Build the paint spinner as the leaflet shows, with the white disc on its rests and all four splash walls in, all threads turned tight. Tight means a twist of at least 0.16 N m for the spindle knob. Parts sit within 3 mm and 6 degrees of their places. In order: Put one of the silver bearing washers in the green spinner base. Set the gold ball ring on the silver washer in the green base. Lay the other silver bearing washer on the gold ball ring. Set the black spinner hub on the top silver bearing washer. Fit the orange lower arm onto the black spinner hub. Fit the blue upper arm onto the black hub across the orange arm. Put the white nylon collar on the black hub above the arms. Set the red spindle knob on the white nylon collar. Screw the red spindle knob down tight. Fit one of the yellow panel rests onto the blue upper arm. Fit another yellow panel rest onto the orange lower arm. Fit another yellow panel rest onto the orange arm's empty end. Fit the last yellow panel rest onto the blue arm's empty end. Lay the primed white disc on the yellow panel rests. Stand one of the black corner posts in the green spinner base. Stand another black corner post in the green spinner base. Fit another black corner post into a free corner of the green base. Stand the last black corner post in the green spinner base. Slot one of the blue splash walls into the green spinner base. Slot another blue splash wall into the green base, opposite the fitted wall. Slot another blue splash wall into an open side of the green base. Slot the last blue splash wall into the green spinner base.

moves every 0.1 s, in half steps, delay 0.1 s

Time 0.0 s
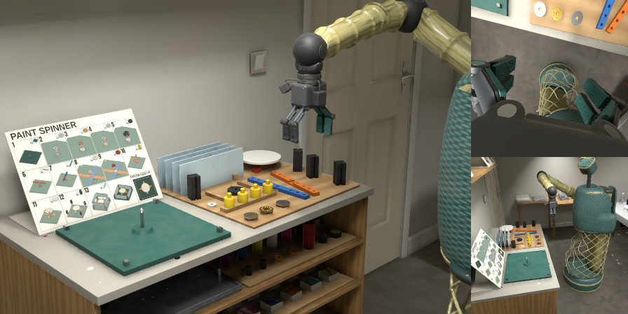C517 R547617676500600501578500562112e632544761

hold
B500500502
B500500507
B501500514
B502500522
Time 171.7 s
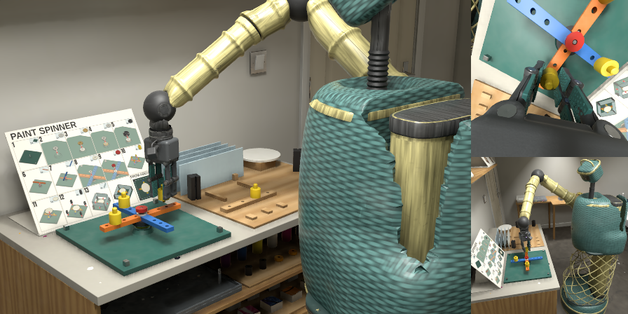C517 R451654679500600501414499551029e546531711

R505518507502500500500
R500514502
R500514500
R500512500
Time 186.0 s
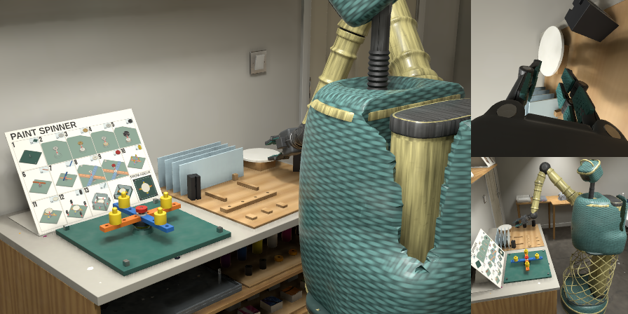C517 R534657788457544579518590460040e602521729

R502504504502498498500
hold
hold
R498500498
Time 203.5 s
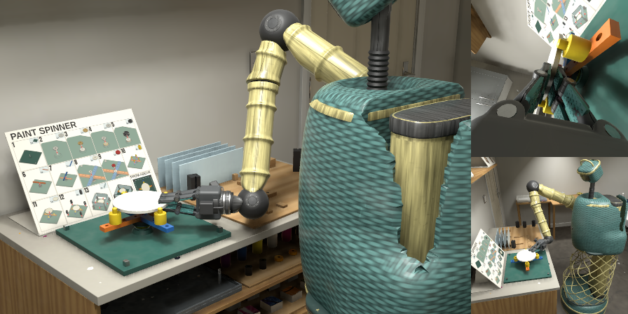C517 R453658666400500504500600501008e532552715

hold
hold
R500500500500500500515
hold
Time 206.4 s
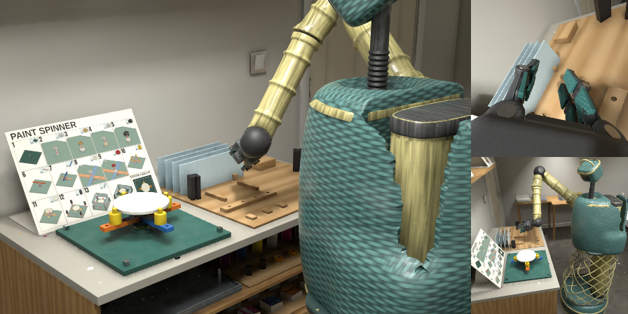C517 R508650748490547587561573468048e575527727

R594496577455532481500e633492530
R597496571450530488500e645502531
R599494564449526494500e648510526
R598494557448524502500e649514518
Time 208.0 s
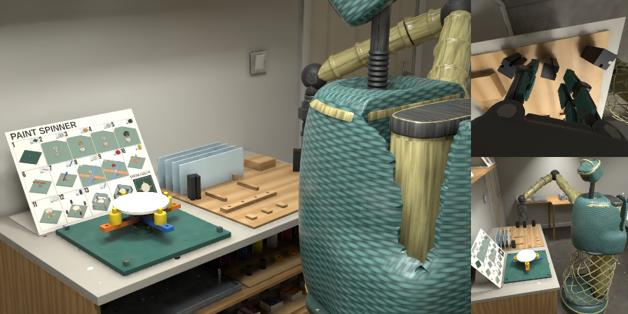C517 R564653783500600500530500405048e663544737

hold
hold
hold
hold
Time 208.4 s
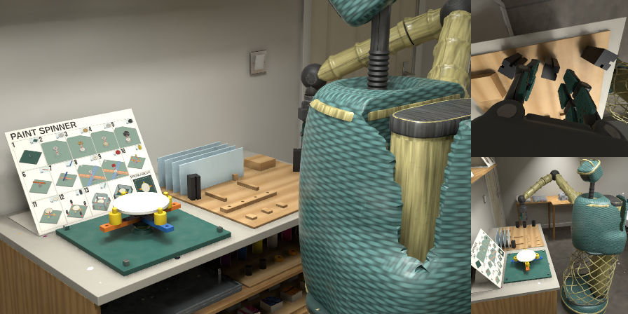C517 R564653784500600500530500405048e663544737

hold
R502510500
R502522498
R500528498
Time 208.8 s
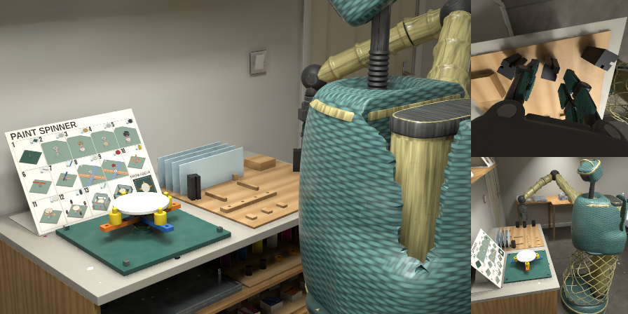C517 R564654784500600500530500405048e663545738

R500530500
R500530500
R500528498
R500524498
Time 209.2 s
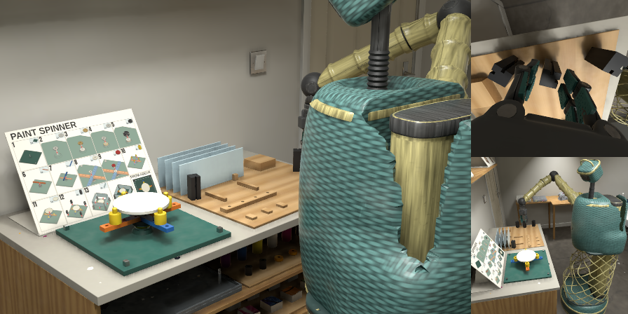C517 R565661784500600500530500405048e662547740

R500516498
hold
hold
R498500500500500500474
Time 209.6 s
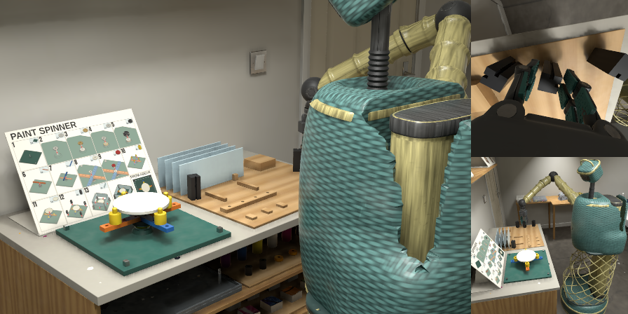C517 R565664784500600500530500405048e661548741

R498500500
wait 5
R500498498
hold
R500498498
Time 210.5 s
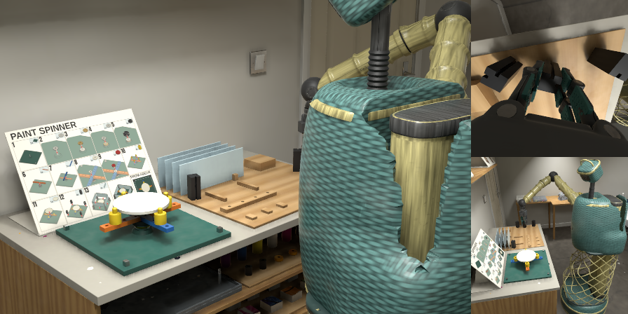C517 R565664784500600500530500405031e661548741

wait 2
R500486498
R498474496
R486468488500498500500
R473468477
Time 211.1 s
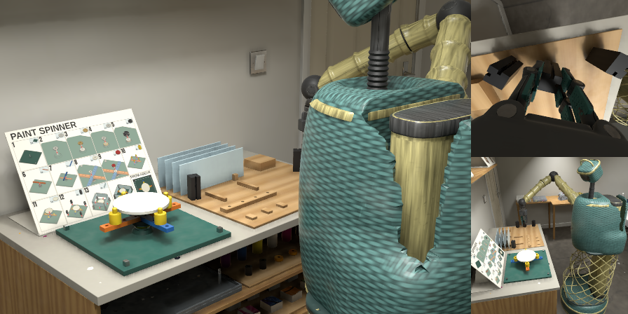C517 R564661783500600500530500405031e662547740

R451468460500496498500
R430470442500494498500
R414476426500494500500
R405478419500494502500e423462499
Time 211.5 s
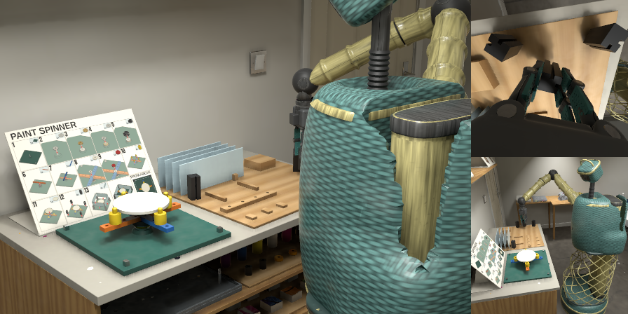C517 R555655775501600500533500406031e655542739

R403480419498492502500e415462496
R401482419498492500500e411466497
R399482420500492500500
R397482420500494502500
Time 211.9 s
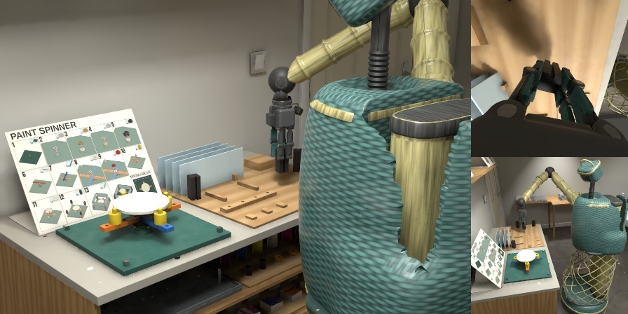C517 R534651758501600500538500408031e636533739

R397482420498494502500
R398484422498492500500
R396484426498492502500e399482484
R394484426500494502500
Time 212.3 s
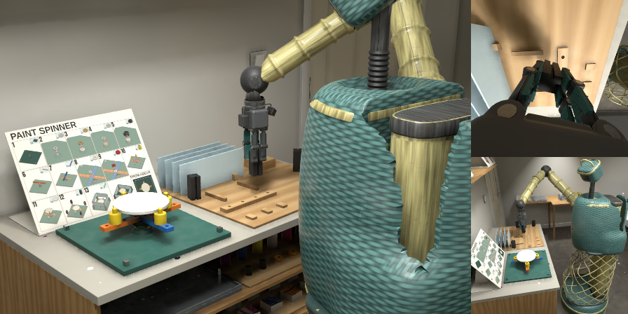C517 R512647741501600500543500410031e615529737

R394482426500492502500
R392482429500492502500
R391484433498494502500
R389484433498494502500e400502470
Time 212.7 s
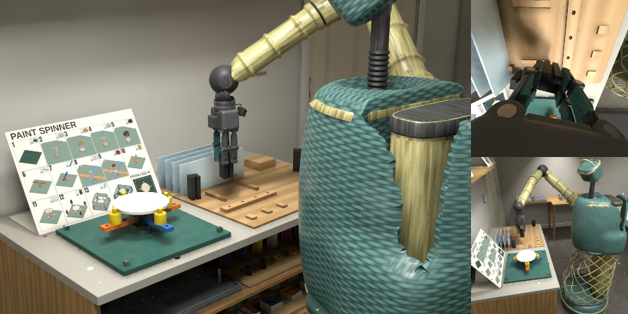C517 R490644725501600501548500412031e593526732

R389482435500492502500e401504464
R387482435500492502500e401508464
R388482437500494502500e403514464
R388484439500494502500e405518461
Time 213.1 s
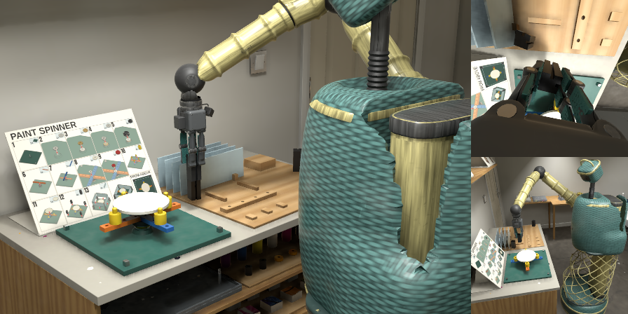C517 R466641711501600500553500415031e571527725

R388484439500492502500e406524459
R386484441500492502500e406526455
R386484443500492502500e407530451
R385484446500492502500e407536449
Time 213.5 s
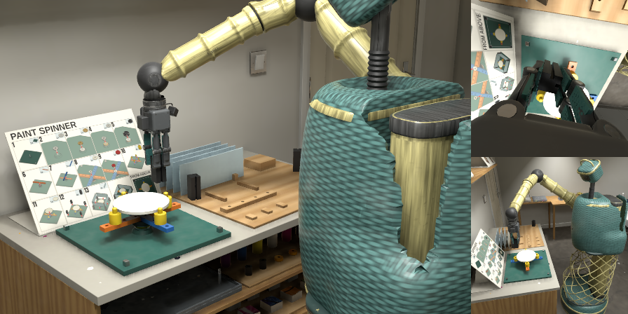C517 R442637698501600500557500418031e550532716

R385484448500492502500e409540445
R383484448500494502500e408546441
R383494448500494502500e407564445
R383506450500492502500e408586453
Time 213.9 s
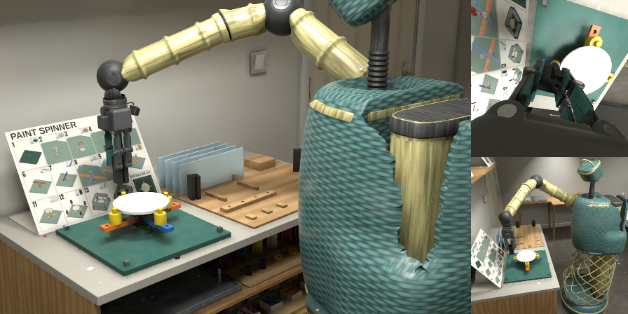C517 R417634686501600500561499421031e530541704

R392534457500492502500
R405558463500494502500
R434572472502494502500e444592469
R464574484e467576492
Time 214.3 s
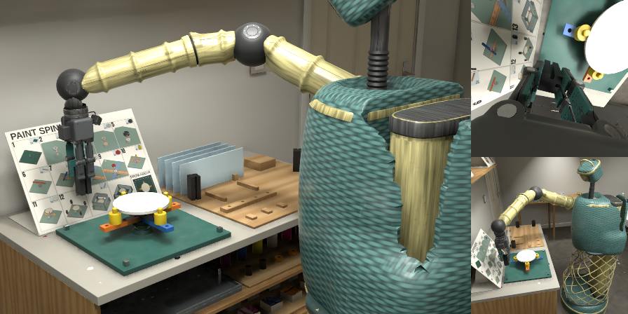C517 R394640676501600499565498424031e510561692

R486562498500498504500
R496540502500498502500
R502520500
hold
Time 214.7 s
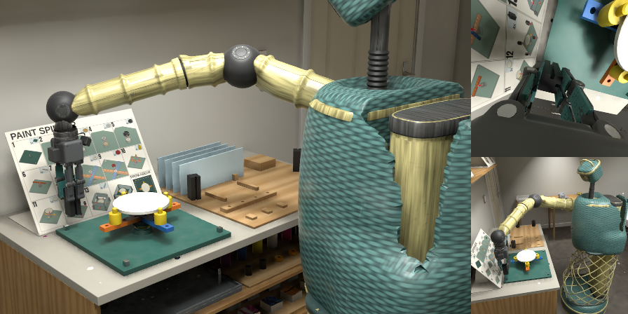C517 R389653674500600500567499426031e505572691

hold
hold
hold
R500500502
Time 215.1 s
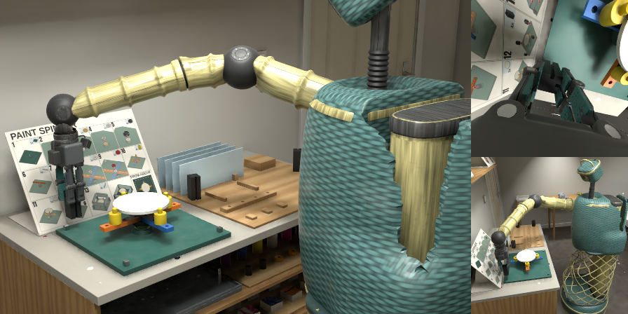C517 R389654674500600500568500426031e505573691

hold
hold
R500498498
hold
hold
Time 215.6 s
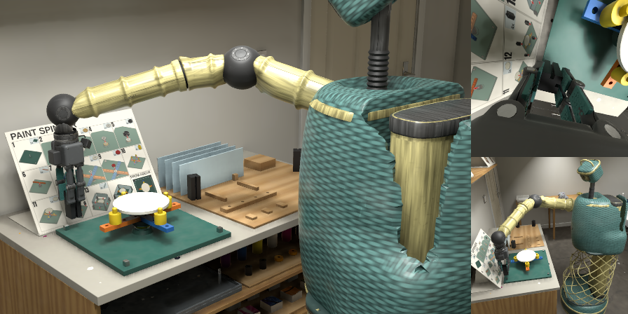C517 R389654674500600500568500426031e505573691

hold
hold
hold
R500500502
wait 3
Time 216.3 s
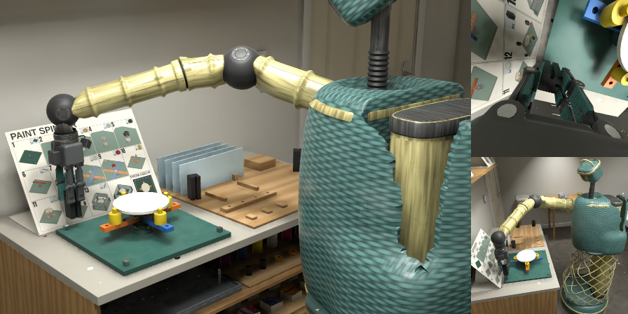C517 R389654674500600500568500426031e505573691

Re503508508
Re504526520
Re505540528
Re503548528
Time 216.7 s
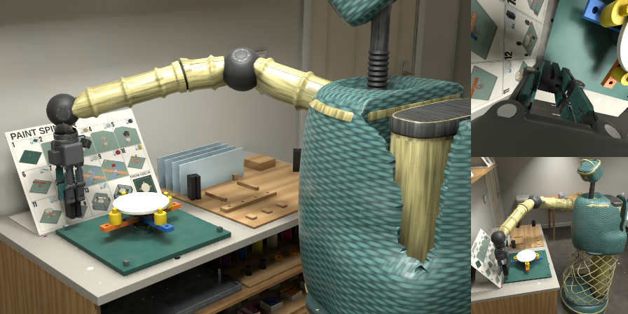C517 R389654674500600500568500426031e505575693

Re503550526
Re503550522
R500498500500500502500e503548522
Re500552518
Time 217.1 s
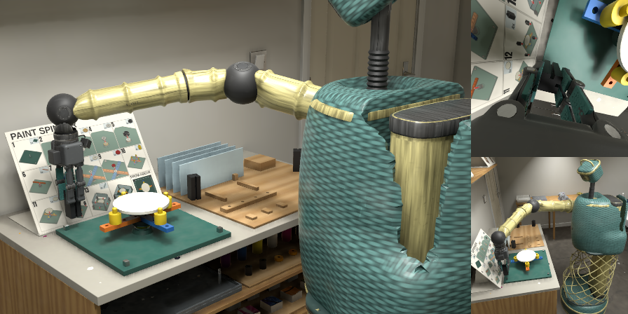C517 R389654674501600500567500426031e506586699

R500500500e499552512
R489504489e489536489
R477508479e478522468
R477512475500502500500e482514468
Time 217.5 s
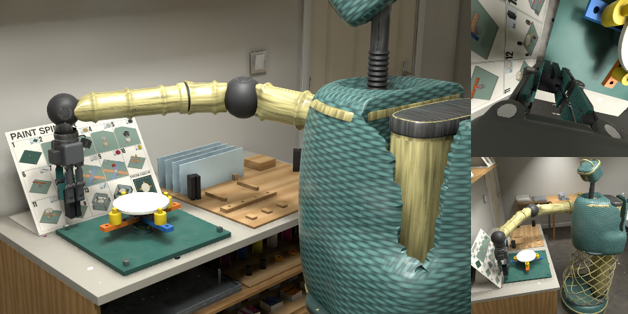C517 R388654674500600499567500426031e505596700

R484516484
R493516495
R498514498
R500512498
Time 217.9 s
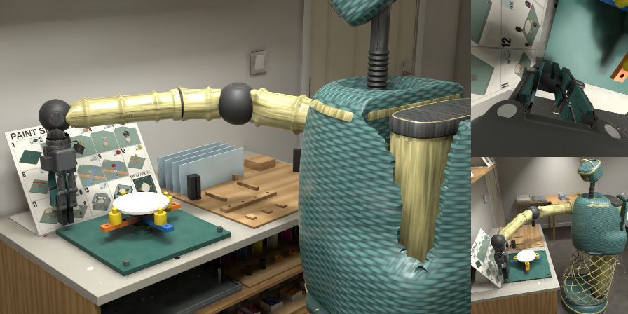C517 R384658670500600499567500426031e502598695

R500510498
R500506500
hold
R500500502
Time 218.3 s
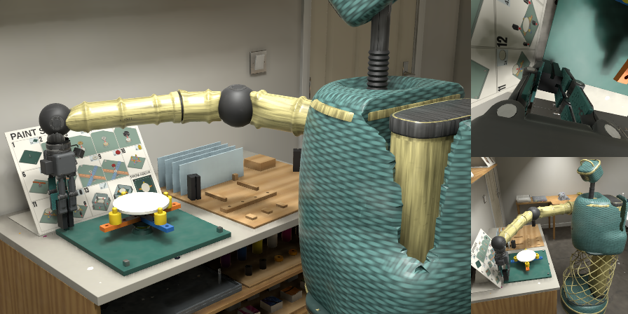C517 R384660670500600499567499426031e502600695

hold
hold
R500506500
R500514500
R500512500
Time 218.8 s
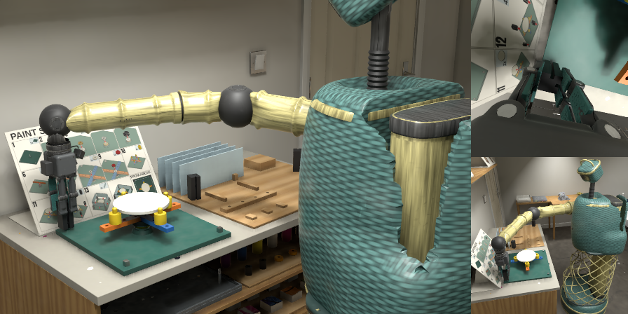C517 R384661670500600499567499426031e502600695

hold
hold
R500500500500500500516
hold
hold
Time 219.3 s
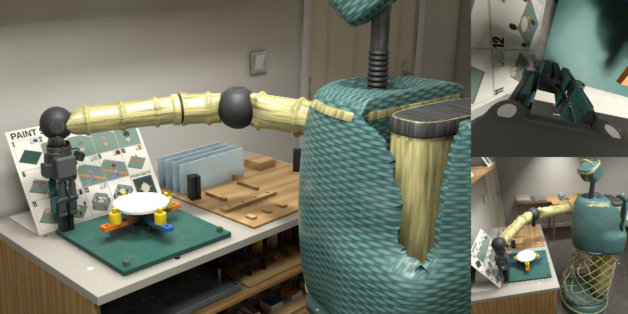C517 R384662670500600499567499426032e502601695

hold
hold
hold
R500486500
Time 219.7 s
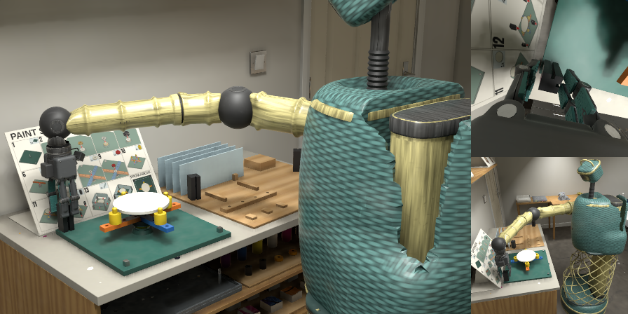C517 R384662670500600499567499426048e502601695

R500472500
R500460500
R504454501
R515448508
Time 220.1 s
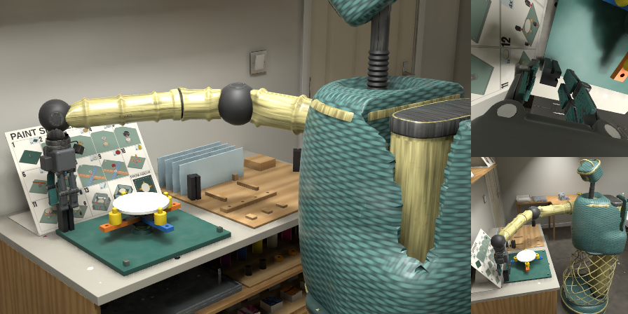C517 R384656670500600499567499426048e502598695

R532448516500502500500
R564454530500506500500
R592466543500506500500
R610480555500508500500
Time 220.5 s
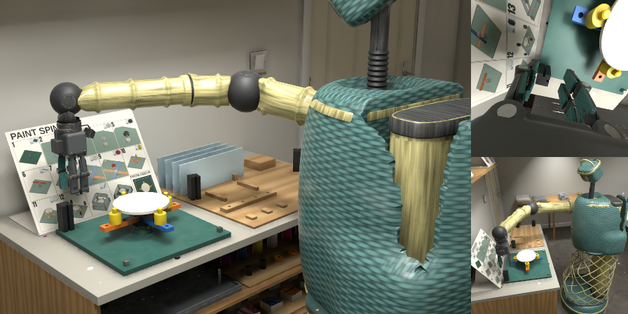C517 R394646674499600500565500424048e508591704

R616490558498508498500
R618500556498508498500
R618502556500508498500
R620504556500508496500
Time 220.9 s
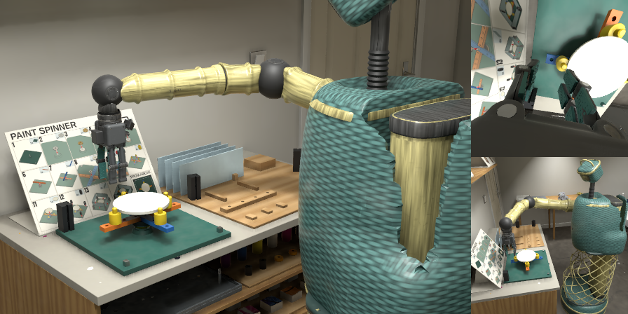C517 R418644686498600500560501420048e529587728

R620502556498508496500
R620502558498508498500e608506571
R618502558500508498500
R618504556500508496500
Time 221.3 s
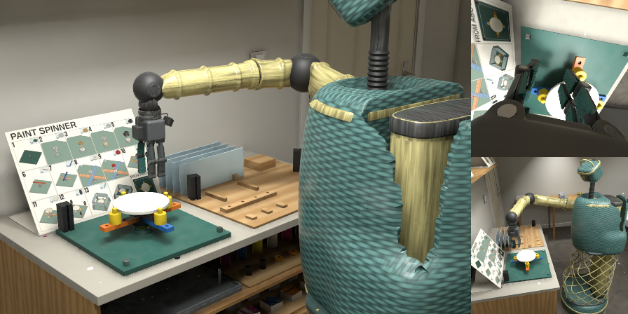C517 R444645698498600500556501417048e552586745

R617502554500508496500
R617502554500508498500e616504544
R618504556500508498500e622506539
R618506556500508498500e623508533
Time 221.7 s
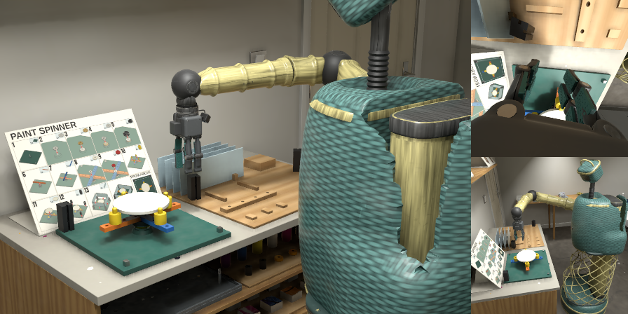C517 R469645710499600500550501414048e577586756

R618504556500508498500e628506527
R617504554500508496500e629508520
R618504556500510496500e628510512
R618504556500510498500e634510506
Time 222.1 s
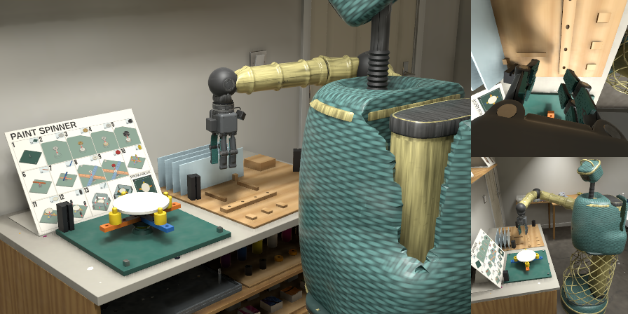C517 R494646722499600500545501411048e605587762

R618502556500508498500e631510498
R618502556500508498500e634514492
R618504556500508498500e633516484
R618504556500508498500e630516476
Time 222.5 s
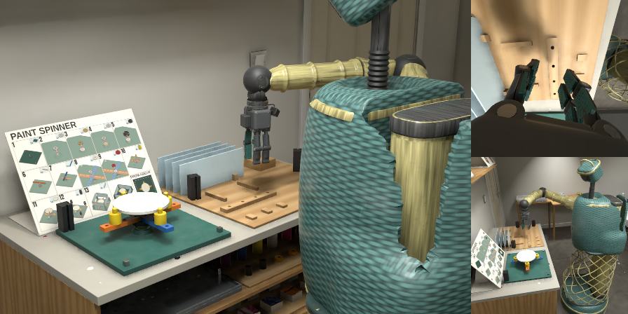C517 R519646734499600500539501408048e634590762

R617502554500508498500e627514468
R617502554500508498500e624520463
R618502556500508498500
R616504556500508498500
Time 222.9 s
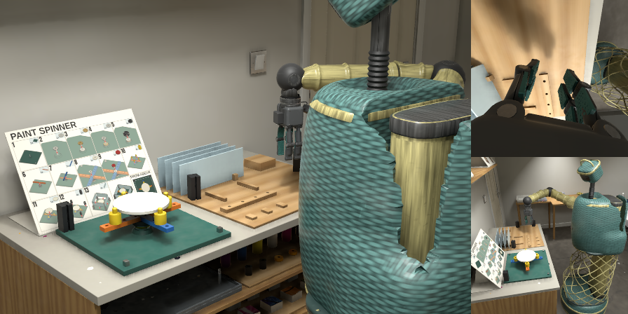C517 R544647746499600500534500406048e662594755

R616504556500508498500
R615506554500508498500
R611508551500508498500
R596512545502506498500
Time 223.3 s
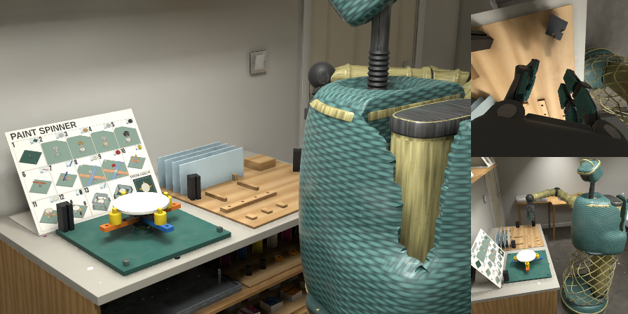C517 R569648758499600500528500404048e686598743

R577518537502506498500
R550520526
R530520514500504498500
R513512504
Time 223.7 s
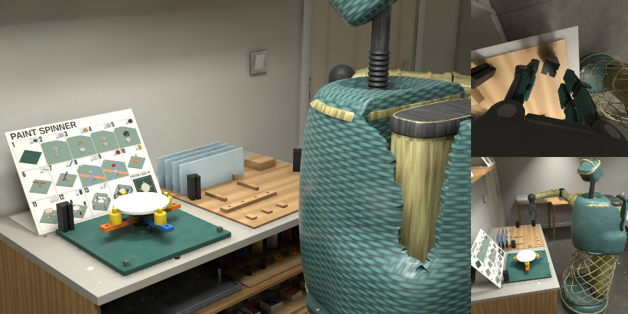C517 R584652765499600500525500403048e700602734

hold
hold
hold
R498500500
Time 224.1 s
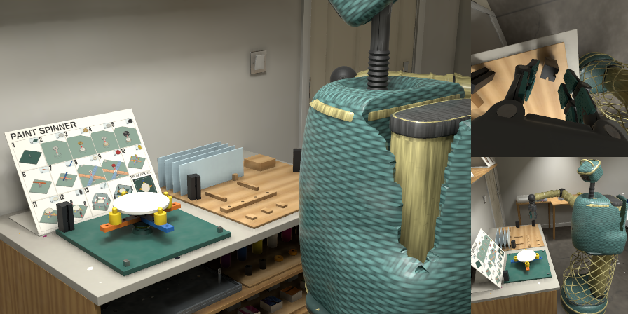C517 R585653765500600500524500403048e701602733

hold
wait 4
R498500496
hold
hold
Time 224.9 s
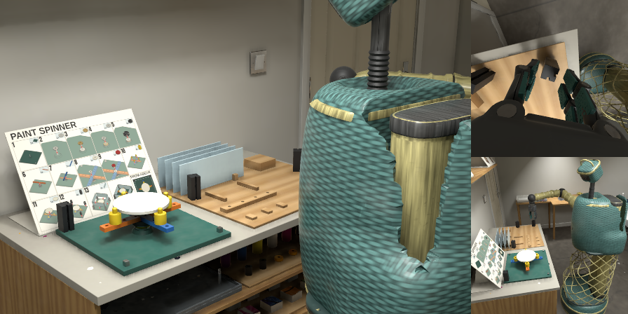C517 R585653765500600500524500403048e701602733

hold
R498510498500504500500
R496522497500508500500
R496530497500508500500
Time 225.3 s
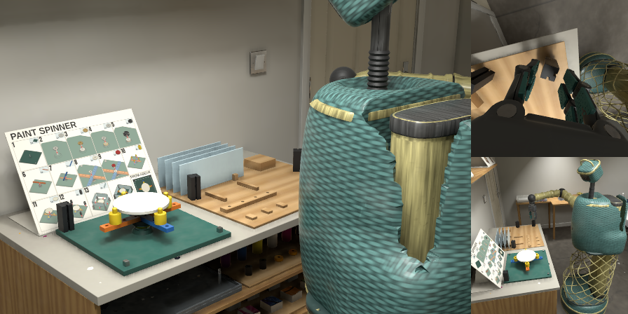C517 R584654765500600500523500403048e701602733

R498530498
R500530498
R500528498e502512500
R500522498
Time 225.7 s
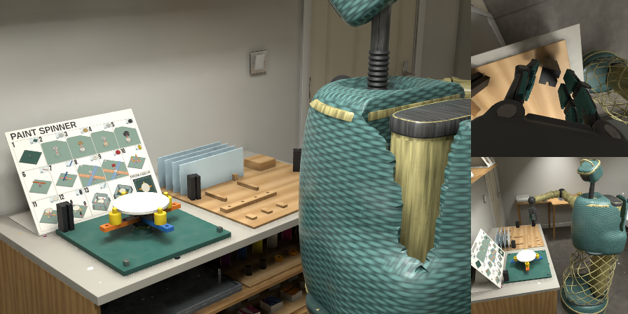C517 R584661765500600500519500402048e700603733

R500516500
hold
R498502498
R498500498500500500474
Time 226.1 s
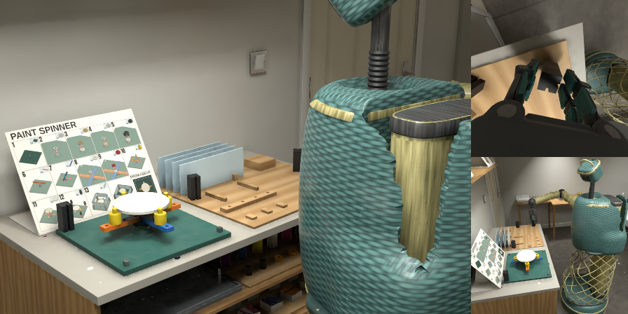C517 R584664765500600500519500402048e701605733

hold
hold
hold
hold
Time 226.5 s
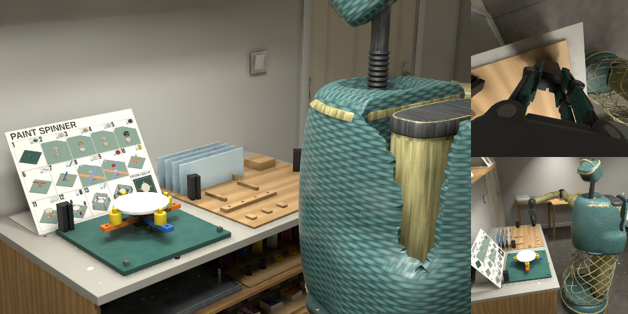C517 R584665765500600500519500402031e700605733

hold
R500486498
R498474498
R490462497500498500500
R477454493500494500500
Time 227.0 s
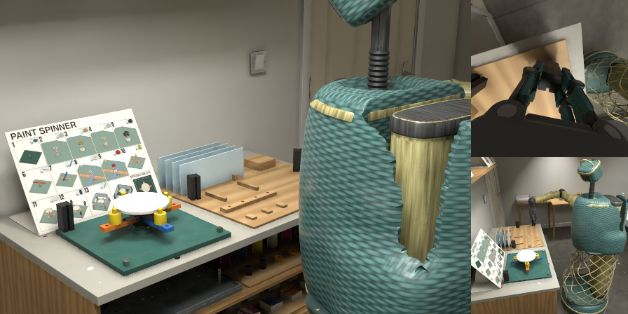C517 R584661765500600500520500402031e701604733

R450452484500492500500
R420454476500490500500
R395464469500490498500e409476562
R383474464500488500500e395480563
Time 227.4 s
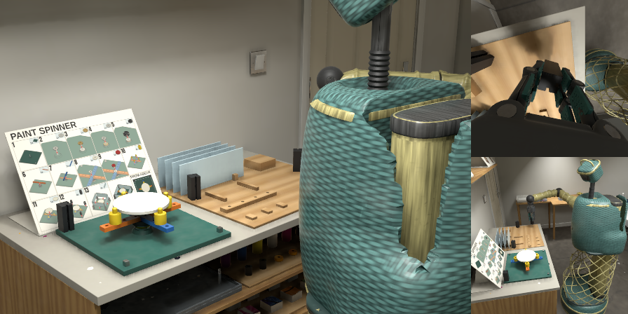C517 R571651761500600500526500403031e692600740

R377482463500488500500
R375484463500488502500
R372484461500486502500
R372486461500486502500e372478542
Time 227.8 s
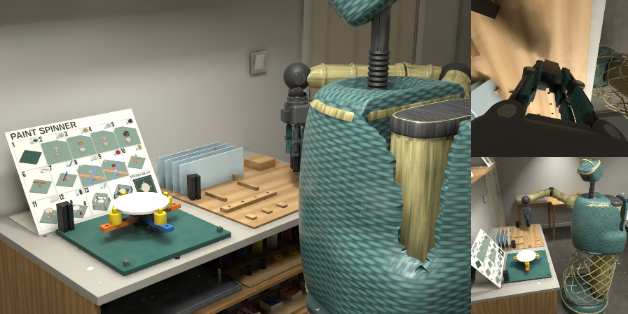C517 R544647753500600500534500406031e668595753

R372488461500488502500e371486536
R374488461500488502500e370486528
R375486463500488502500e369484520
R375486463500488502500e368482512
